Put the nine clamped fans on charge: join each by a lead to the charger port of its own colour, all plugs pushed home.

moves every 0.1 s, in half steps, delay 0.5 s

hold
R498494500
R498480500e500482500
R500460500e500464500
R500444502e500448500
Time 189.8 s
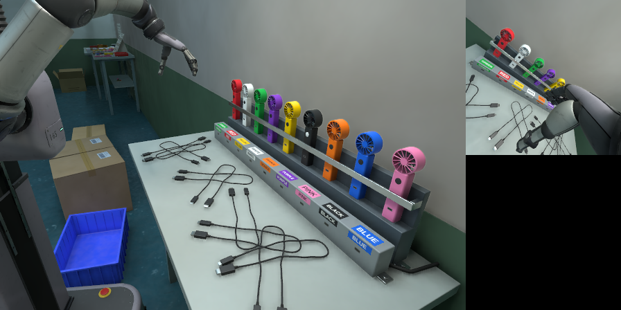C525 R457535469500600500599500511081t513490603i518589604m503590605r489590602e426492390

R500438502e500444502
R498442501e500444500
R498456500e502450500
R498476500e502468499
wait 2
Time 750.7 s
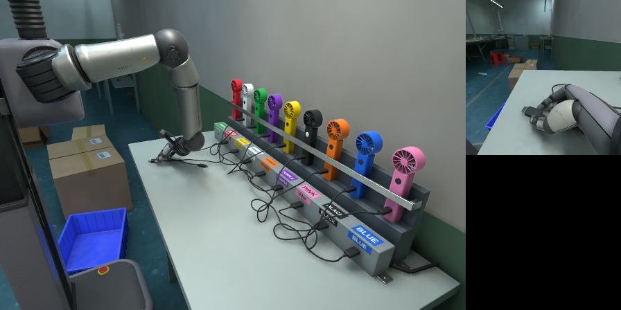C525 R432613479427568494492500600005t514526604i513552605m505537561r492534554e459515438

Rr500500498
hold
Rm500500498r500501499
R501486506
R508466513
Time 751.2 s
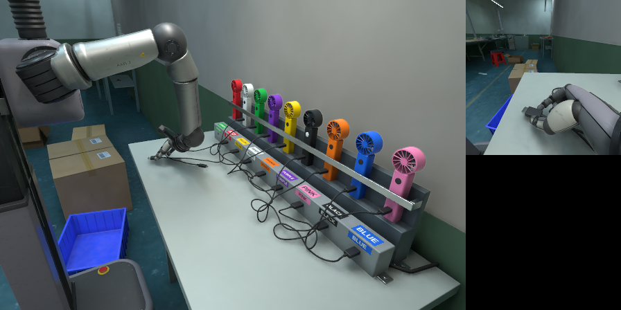C525 R432610479427568494492501600006t513526604i513552606m505537557r492534550e459512437

R513450520t501508498m500501499r499501499e488462499
R514446521
R510456517
hold
R501488506
R499496502
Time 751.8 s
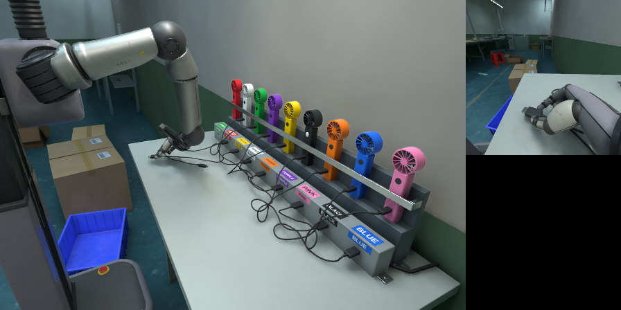C525 R433607480427568494492501600006t513526604i513552606m505537554r492535548e457509438

hold
hold
B504500500
B517499500
B532497500
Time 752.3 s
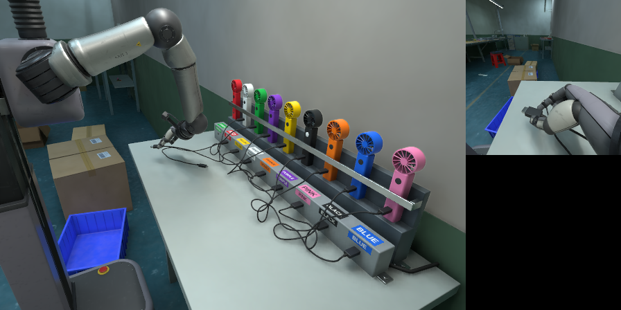C525 R435600483427568494492501600006t513526604i513552606m505538553r491536548e456504438

B543496499
B543496499
B534497500
B516499500
hold
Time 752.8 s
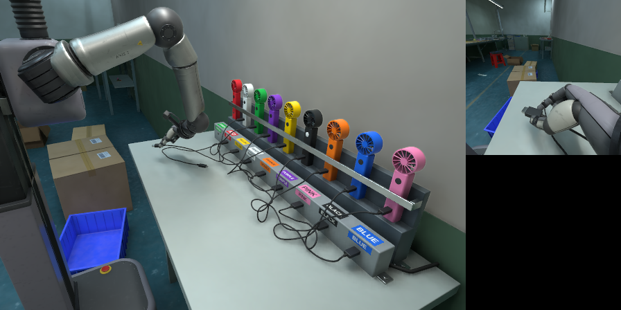C525 R439600485428569494492500600007t513526604i513552606m505538553r491536548e462504440

hold
hold
hold
hold
hold
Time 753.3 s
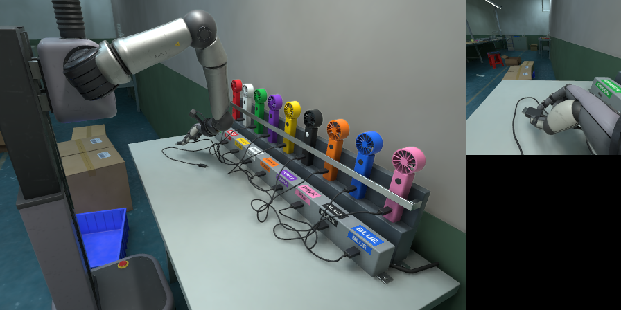C525 R454600491427568494493501600006t513526604i513552606m505538553r491536548e474504446

hold
R500498507495508506500
R502496517489520514500
R507496530485536524500
R508494539484548531500
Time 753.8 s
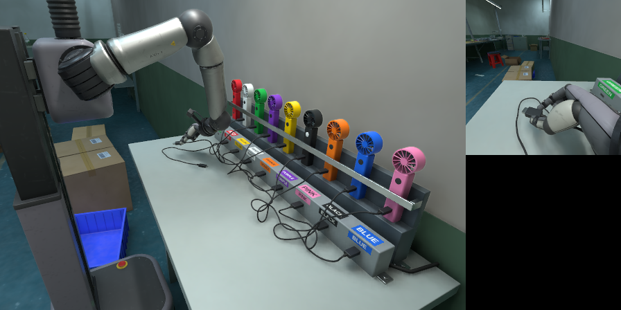C525 R453600491427568494493501600007t513526604i513552606m505538553r491536548e474504446

R509494544488558533500
R508492546493564532500e520520460
R507492543498568529500
R506490542503570522500
R505492539505572516500
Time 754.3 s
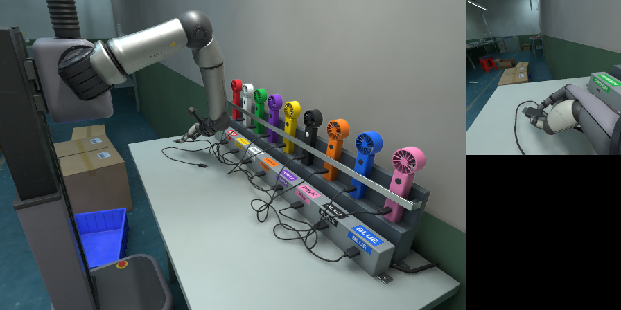C525 R454600495420560502509508599006t513526604i513552606m505538553r491536548e474506446

R507494538506572512500
R508496533504574508500e514536458
R510500533502574504500e506526499
R513504530499574502500e498516536
R515510526496576499500e496518552
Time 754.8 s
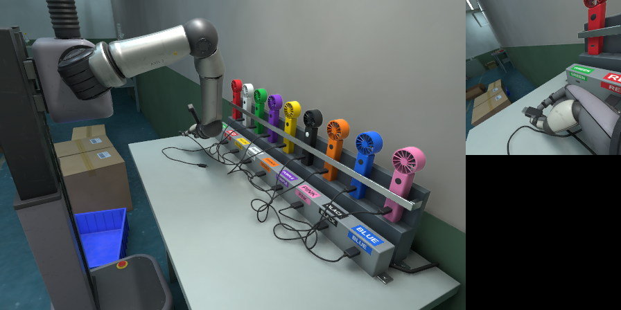C525 R456597506420543542552515584006t513526604i513552606m505538553r491536548e479511435

R519512522494576498500e491522566
R520512520492576497500t501510498i502490497e489528567
R520514517491574496500t501512497i502488496
R518514516488574496500t501513496i502487495
R519514514485574496500t501515495i502485494r500501499
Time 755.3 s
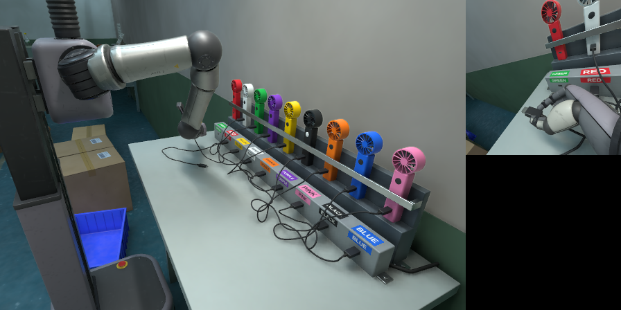C525 R459597514451539578587516547006t513526604i513552606m505538553r491536548e480517435

R518514516484574498500t501513496i502487495
R518512516482574497500t501511497i502489497m500500499
R517512518481574498500t500509497i501491497
R517512518480572500500t500508498i501492498
R517512518480572503500m500500501
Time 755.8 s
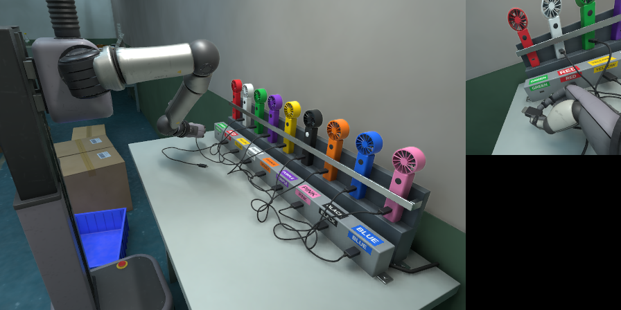C525 R465600518498545589599515494006t513526604i513552605m505538553r491536547e478524448

R517510518479570504500r500499501
R517510518478570506500t501508498
R514508518477562508500e452524557
R511508516480552507500e454516551
R510504513485540506500
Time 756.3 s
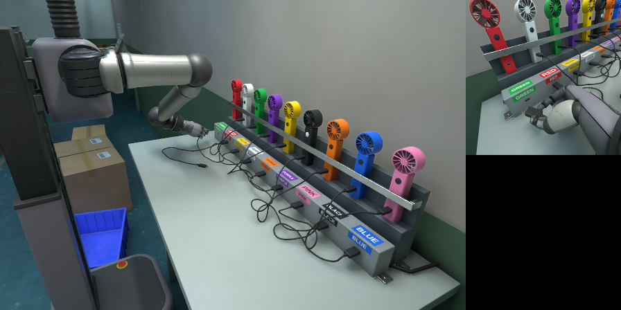C525 R470603521542556571582510444006t513526604i513552606m506538552r491537547e471534461

R508502509490528503500
R505500504494516501500
R502500501
hold
hold
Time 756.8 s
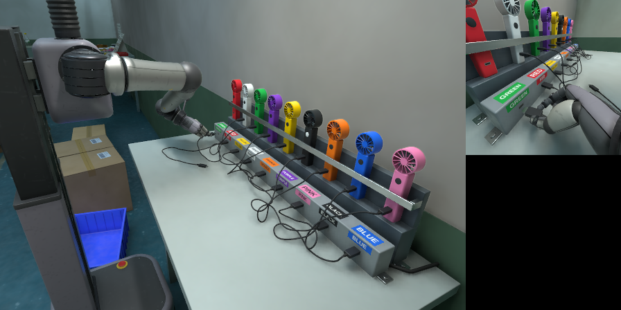C525 R474606524564567538550502414006t513526604i513552606m506538553r491536548e462540472

hold
hold
hold
hold
R500500497
hold
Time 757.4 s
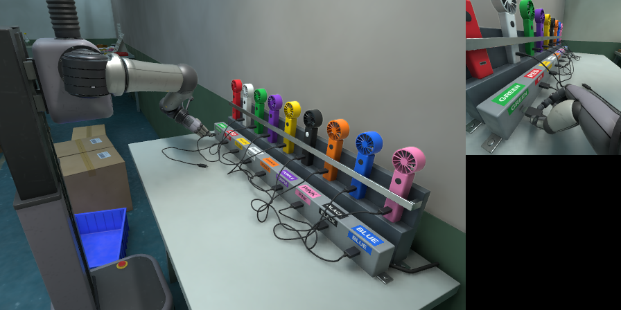C525 R475606524566568532544500410006t513526604i513552606m506538553r491536548e460541473

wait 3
R503498500500504500500
R507496500500506500500
R509496502
R508498503
R505498504
R502498504
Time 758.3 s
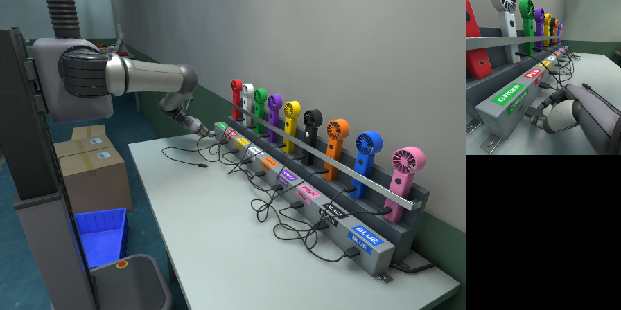C525 R475606524566568532544500410006t513526604i513552606m506538553r491536548e460541473

R499500504
R498500506
R498502506t501510497i502490497
R498500506t501511497i502488496
R498500506t501508498i502491497
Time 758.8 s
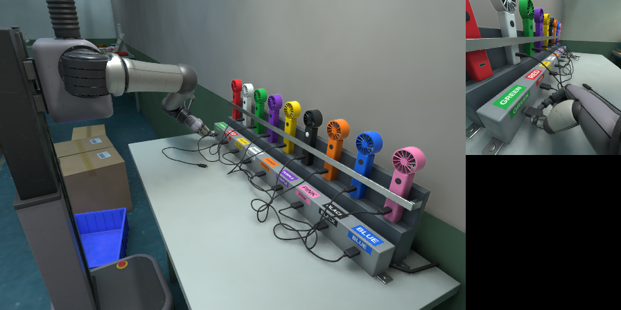C525 R477606524567568530542500409006t513526604i513552606m506538553r491536548e460541474

Ri501491497
R498500503
Rt500508498
hold
hold
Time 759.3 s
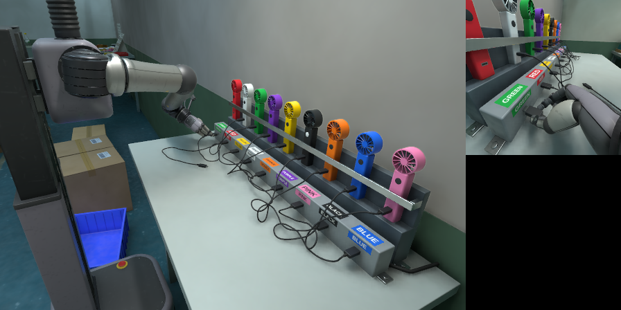C525 R476606525567568530542500409006t514526604i513552606m506538553r491536548e459542474

R500498500
R503498500
R504498498501498498500
R505498496
R506498499502500501500t499510497i502489497m500500499r500501499
R506498502499504504500t500512496i502487496
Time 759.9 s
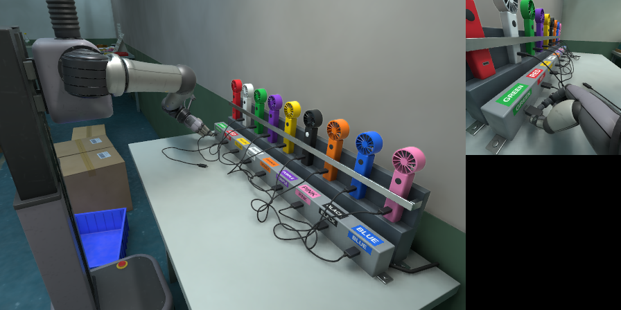C525 R476606526567568530542500409006t514526605i513552605m506538553r491536548e459542474

R506498505t501514495i503486495
R508500503500502500500t502516495i503484494
Rt502517494i503482493
R506500502501498498500t502517494i503481493
hold
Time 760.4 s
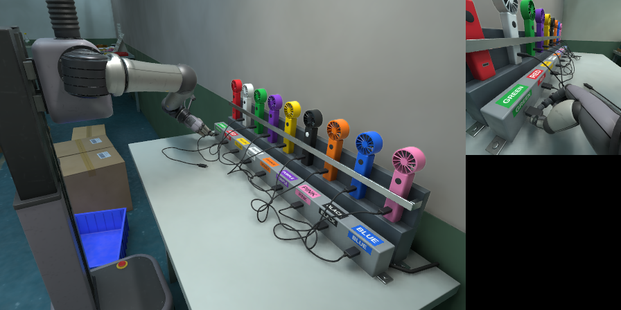C525 R477606525566568531542500409006t513526604i513552605m506538553r491536547e460541474

hold
hold
R505502504t503520492i501478490
R506502505501500498500t504526488i502472486
Rt504527488
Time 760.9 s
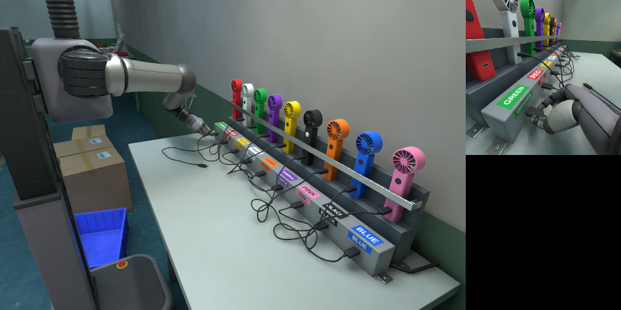C525 R477606525566569530541501409005t512527604i514552606m506538552r491537547e460541474

R508502503501500498500i505472486
R509502504501500498500
R511504506502500497500
hold
R511504506
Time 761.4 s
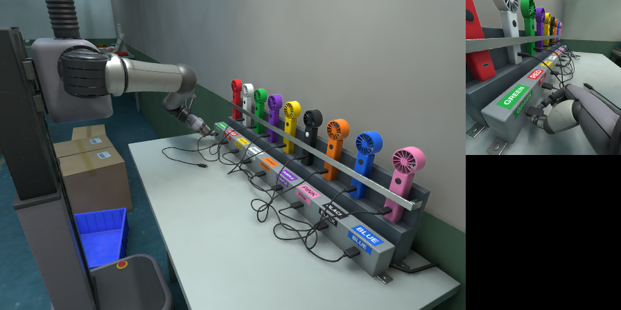C525 R478606526566568531541501409005t513528604i513552605m506538552r491537547e459541474

R510502507503500500500
R510502507
R510502507
hold
Rt506527488
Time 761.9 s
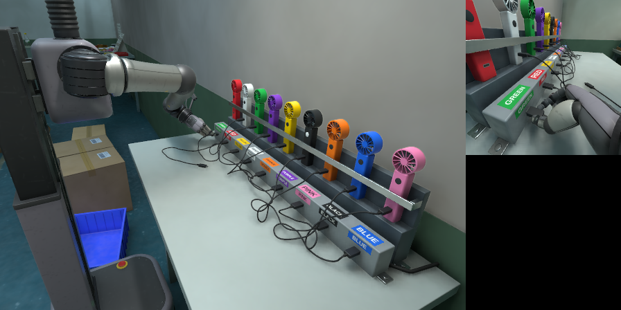C525 R478606526567567531541501409004t512528604i513552605m506538552r491537547e459542474

hold
hold
hold
hold
R506500505
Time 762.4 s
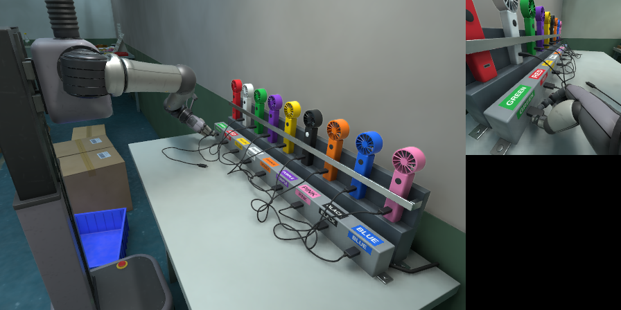C525 R479606526567567532541502409004t512528604i513552605m506538552r491537547e459542474

R503500502t505521492i504478491
R500500500t501507498i501492498
R498500499t500499500i500501500
R498500499t500498500i500502500
R498500499t500497500i500503500
R497498498t500496500i500503500
R492494497t500492500i500507500m500499504r500499504
R482482491m500498506
R472472487t500498500i500501499m500499506r500499504
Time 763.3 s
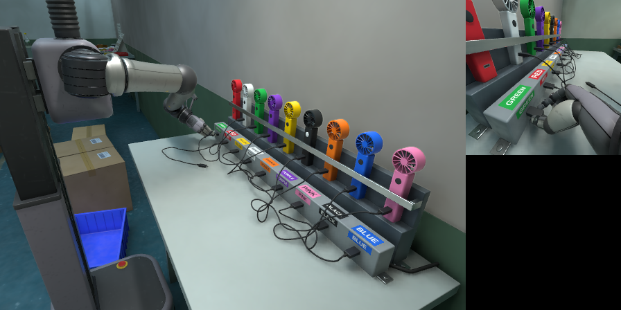C525 R478606526567567532541502409007t512526604i513554606m506538552r491537547e460542474

R462462481498508499500m500500505r500499504e502474501
R458456473498516499500m500500504r501499504e497462508
R453450449500530500500i500499500e496450512
R455452421499542502500r500499502e505436504
R466462392499552502500m500500501
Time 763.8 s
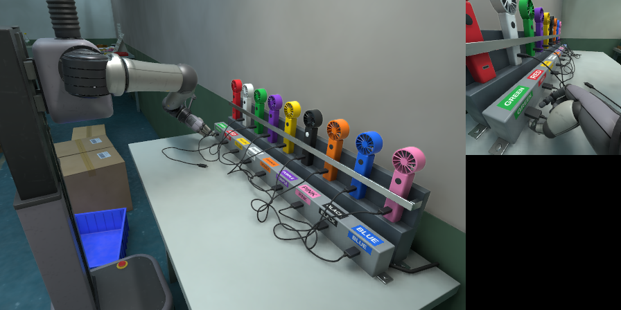C525 R476604525567567532541502409017t512519604i513561605m506536558r491536550e460540473

R482478374497556500500
R494490365496558502500r500500501
R500496364498558503500
R500506364498558503500
R499520369499558502500
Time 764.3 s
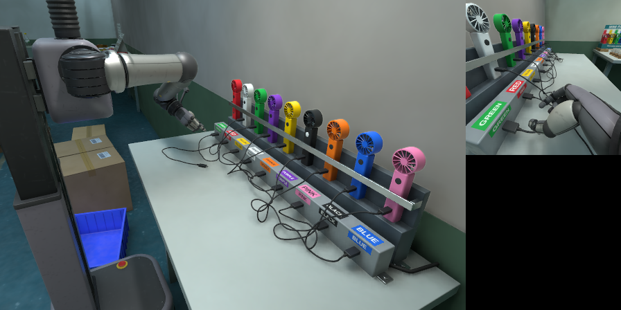C525 R467595513572567517521502402015t512520604i513559605m506536562r491534555e461530474

R496538389499550502500
R495550416499540502500
R495550444499528502500
R495544466500520500500
R496528482500512500500
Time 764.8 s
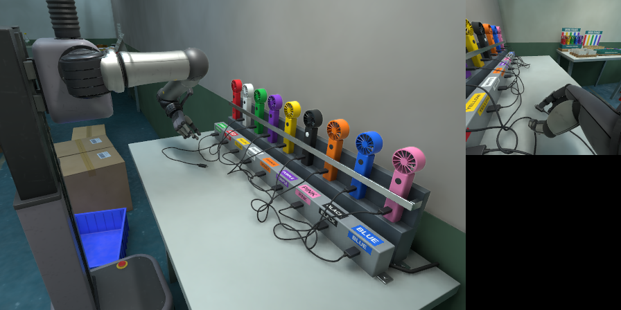C525 R467595484572568487481501402015t512520604i513559605m506536562r491534556e472529460

hold
hold
hold
hold
R508508503498496499500t500502500i500498500e497494508
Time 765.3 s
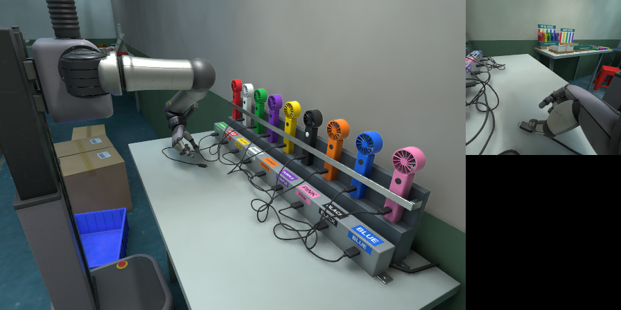C525 R466604471567569471460501408015t512520604i513559605m506536562r491534556e475535454

R518518506498492499500t501511498i501489498m500501499r500500498e490484523
R523526510498490499500t500504500i500497500m500501500r500500499e487484528
R521530508t502514496i502487496m500500499r500500498e486486529
R514530505500494500500t500495501i500505501m500500501r500500501e486494525
R508528503i499505501e485498526
R502520501e488496519
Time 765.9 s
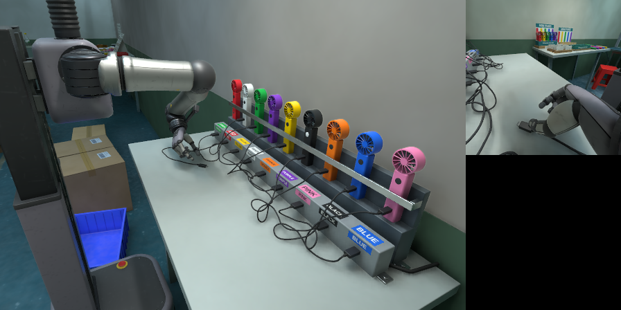C525 R467606471567568472461500408011t512523604i513556605m506536562r491534555e475535455

R499512502e491496516
Re493496512
hold
hold
hold
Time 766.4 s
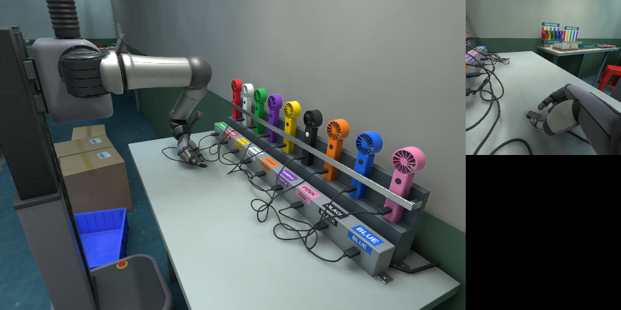C525 R471612472569568474465500406011t513523604i513556605m506537562r491534555e472533460

hold
R498502499t500502500i500498500
R500506497500498500500t500505499i500497499e496494509
R500508497t500503500i500498500
R500506500t500504500i500497500
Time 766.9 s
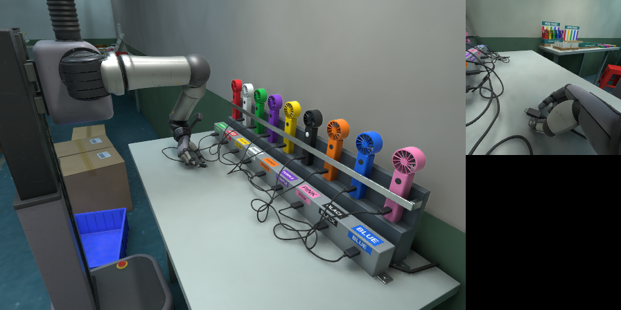C525 R470613472569568474465500406012t513522604i513556605m506537562r491534555e471533462

Ri500498501
Rt499504500i500497500
Rt499504500i500496500
Rt499504500i500495500
Rt498505500
R502502501t499501500
